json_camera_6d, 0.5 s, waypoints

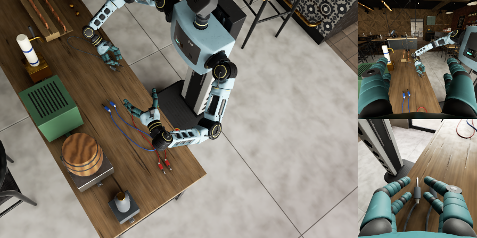R -363 -342 1897, 61 62 50, -48 79 -39, 26, tips 19 -21 131, 19 21 131, -19 21 131, -19 -21 131. L -167 -90 1416, -45 -81 37, 89 -36 29, 112, tips 19 66 131, 19 -66 131, -19 -66 131, -19 66 131. Base. Camera 1683, 12 -39 -91
{"right": {"position": [-0.363, -0.342, 1.897], "rotation": [0.633, -0.001, -0.774, -0.479, 0.785, -0.392], "gripper": 0.026, "thumb": [0.019, -0.021, 0.131], "index": [0.019, 0.021, 0.131], "middle": [-0.019, 0.021, 0.131], "ring": [-0.019, -0.021, 0.131]}, "left": {"position": [-0.167, -0.090, 1.416], "rotation": [0.099, -0.455, -0.885, 0.886, -0.365, 0.287], "gripper": 0.112, "thumb": [0.019, 0.066, 0.131], "index": [0.019, -0.066, 0.131], "middle": [-0.019, -0.066, 0.131], "ring": [-0.019, 0.066, 0.131]}, "base": [0.000, 0.000, 0.000]}

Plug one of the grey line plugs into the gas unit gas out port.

{"right": {"position": [-0.365, -0.335, 1.915], "rotation": [0.633, 0.000, -0.774, -0.479, 0.785, -0.392], "gripper": 0.025, "thumb": [0.019, -0.021, 0.131], "index": [0.019, 0.021, 0.131], "middle": [-0.019, 0.021, 0.131], "ring": [-0.019, -0.021, 0.131]}, "left": {"position": [-0.167, -0.090, 1.416], "rotation": [0.100, -0.455, -0.885, 0.886, -0.364, 0.288], "gripper": 0.112, "thumb": [0.019, 0.066, 0.131], "index": [0.019, -0.066, 0.131], "middle": [-0.019, -0.066, 0.131], "ring": [-0.019, 0.066, 0.131]}, "base": [0.000, 0.000, 0.000]}
